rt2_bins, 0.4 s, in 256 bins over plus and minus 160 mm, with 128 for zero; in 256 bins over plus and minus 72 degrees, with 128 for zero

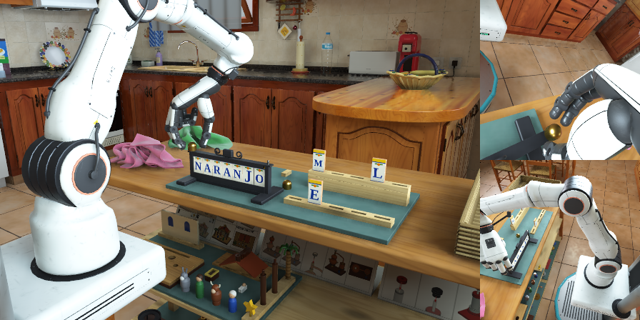R 545 122 131, 2 1 -100, -63 77 0, 37, tips 21 37 177, 34 96 178, 9 96 178, -14 57 94, -30 56 84. Camera -350 -651 425, 79 54 -29, 56 -83 -1

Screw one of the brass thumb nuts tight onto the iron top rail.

0 128 129 128 128 128 128 197 128 132 128 127 125 128 128 125 128 128 128 128 128 128 128
